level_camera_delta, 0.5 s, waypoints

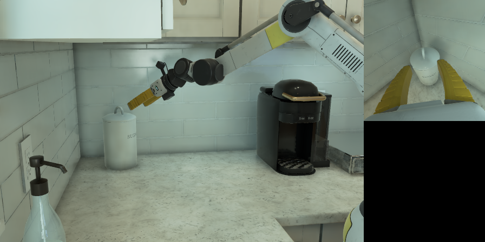R -171 225 1328, -73 53 43, 51 0 86, 71. Camera 487, 0 21 98, 100 1 0

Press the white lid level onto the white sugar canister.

R506499497499500499499
